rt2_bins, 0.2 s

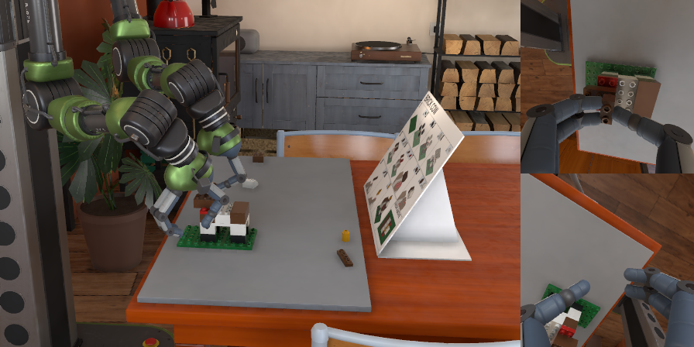R 390 -404 114, 0 0 -100, -82 -58 0, 42, tips 0 -30 129, 12 29 131, -12 29 130. L 401 -216 121, -14 0 -99, 99 -4 -14, 9, tips 0 13 128, 12 -13 130, -12 -13 130. Base. Camera 606 -1503 610, -8 94 -33, 100 8 0

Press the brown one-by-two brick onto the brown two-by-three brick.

0 128 128 128 128 128 128 172 128 128 128 128 128 128 128 128 128 128 128 124 128 128 128 255 128 128 128 128 128 128 128 128 128 128 128 128
